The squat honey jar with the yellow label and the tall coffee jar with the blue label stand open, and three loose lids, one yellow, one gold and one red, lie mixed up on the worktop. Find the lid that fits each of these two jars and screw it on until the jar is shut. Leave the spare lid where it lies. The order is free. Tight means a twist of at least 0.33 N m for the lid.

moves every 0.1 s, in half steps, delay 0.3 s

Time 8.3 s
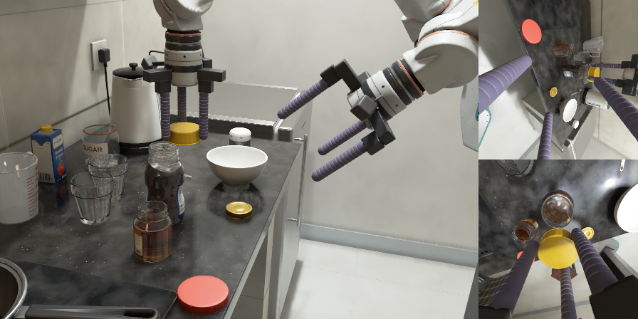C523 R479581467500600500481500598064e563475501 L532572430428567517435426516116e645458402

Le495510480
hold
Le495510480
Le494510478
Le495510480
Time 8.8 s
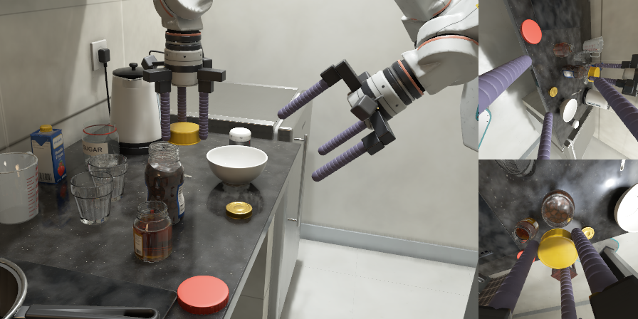C523 R479581467500600500481500598064e563475501 L532572430428567517435426516116e645460397

Le496510481
Le495512480
Le495512477
Le495512477
Le495512477
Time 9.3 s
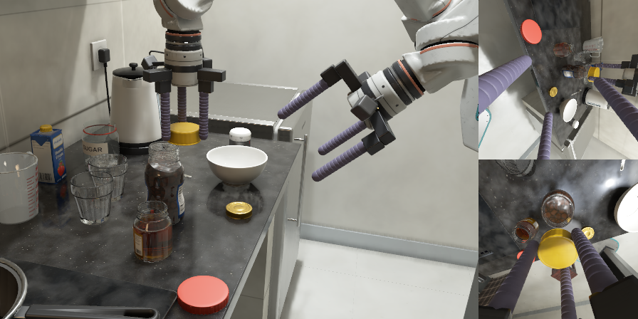C523 R479581467500600500481500598064e563475501 L532572430428567517435426516116e645462393

Le494514475
Le496516474
Le495518473
Le496520470
Le495522468
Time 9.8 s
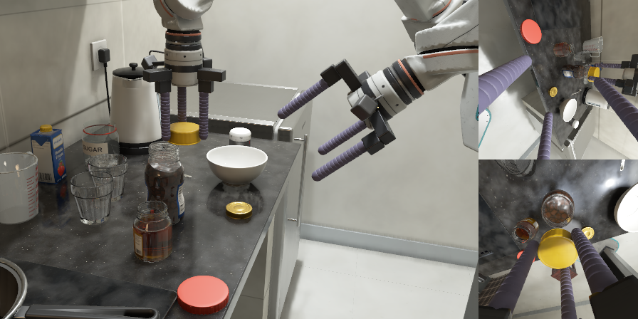C523 R479581467500600500481500598064e563475501 L532572430428567517435426516116e645464387

Le494524466
Le493526465
Le493530462
Le495532461
Le495536461
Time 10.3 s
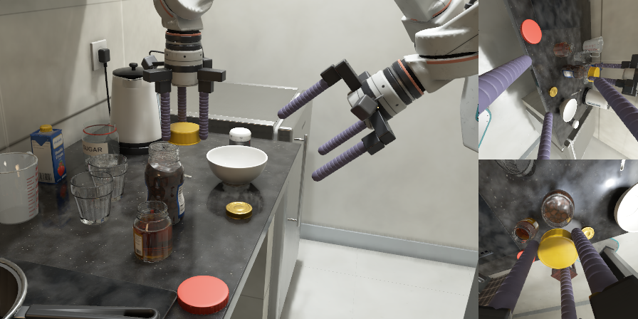C523 R479581467500600500481500598064e563475501 L532572430428567517435426516116e645469379

Le494538459
Le494540459
Le492544460
Le493546462
Le494548464
